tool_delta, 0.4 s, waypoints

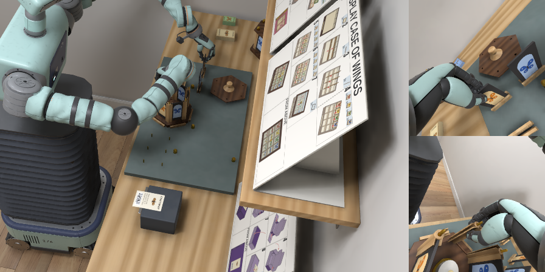R -48 1269 1315, -8 100 1, -47 -4 88, 6, tips 13 31 104, 20 51 105, 6 48 105. L 114 1281 1504, 0 100 0, -99 0 14, 0, tips 13 -32 105, 20 -45 106, 5 -46 105. Base. Camera 2199, 7 76 65, 100 -9 0

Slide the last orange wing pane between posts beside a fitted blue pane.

R500500502500500500498t500501500i500498500m500499500 L500500498500500500499t501497499i500500499m500500500 B500499500
